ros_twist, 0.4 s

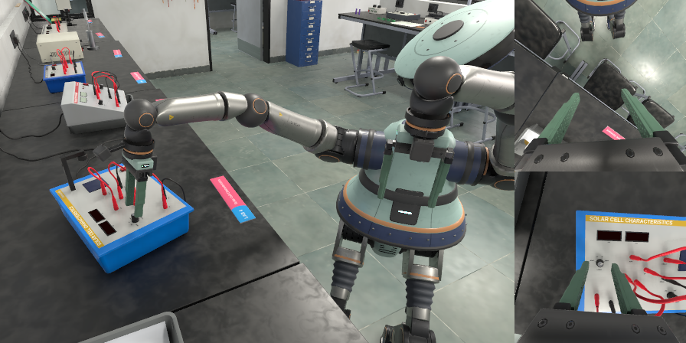R 479 -634 136, 17 -17 -97, -53 -85 5, 42. L 409 -45 250, 0 0 -100, 0 100 0, 80. Camera 1028 -134 647, -81 -28 -52, -32 95 -1

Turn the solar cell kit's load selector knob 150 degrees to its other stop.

right_twist: {linear: {x: -0.036, y: 0.034, z: 0.191}, angular: {x: -0.11, y: -0.11, z: 0.00}}
right_gripper: {position: 0.042}
left_twist: {linear: {x: 0.000, y: 0.000, z: 0.000}, angular: {x: 0.00, y: 0.00, z: 0.00}}
left_gripper: {position: 0.080}
